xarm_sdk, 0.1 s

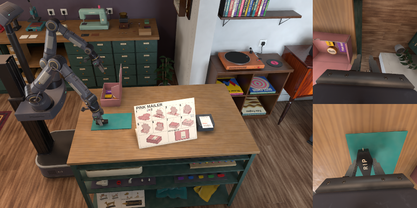R 517 -324 42, 17 0 -99, -1 100 0, 44. L 502 207 160, 37 -2 -93, 4 100 0, 24. Base. Camera 806 -1535 1249, 8 75 -66, 100 -10 1
right.set_servo_cartesian([517.3, -324.1, 41.9, 179.9, 9.9, -179.6])
right.set_gripper_position(343)
left.set_servo_cartesian([502.4, 206.6, 160.1, -179.9, 21.9, 177.5])
left.set_gripper_position(188)
base.move(0.0, 0.0, 0.0)

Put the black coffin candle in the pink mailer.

right.set_servo_cartesian([513.7, -290.9, 81.9, 180.0, 10.1, -180.1])
right.set_gripper_position(323)
left.set_servo_cartesian([501.8, 206.7, 160.4, -179.9, 22.0, 177.5])
base.move(0.1, 0.0, 0.0)
